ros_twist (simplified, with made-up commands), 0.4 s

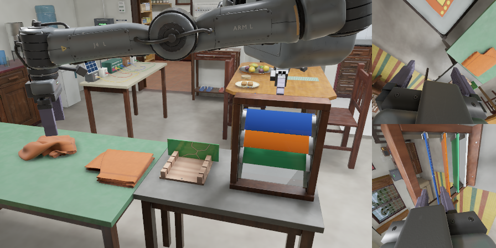R -144 -255 1153, 37 67 -64, -31 -56 -77, 32. L 667 16 1232, 0 0 -100, 0 -100 0, 94. Base. Camera 476 779 1527, -19 -90 -40, -98 22 -2

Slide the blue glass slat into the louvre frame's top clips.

right_twist: {linear: {x: -0.007, y: -0.015, z: 0.013}, angular: {x: 0.00, y: 0.00, z: 0.00}}
right_gripper: {position: 0.032}
left_twist: {linear: {x: 0.000, y: 0.000, z: 0.000}, angular: {x: 0.00, y: 0.00, z: 0.00}}
left_gripper: {position: 0.094}
cmd_vel: {linear: {x: 0.000, y: 0.000}, angular: {z: 0.000}}
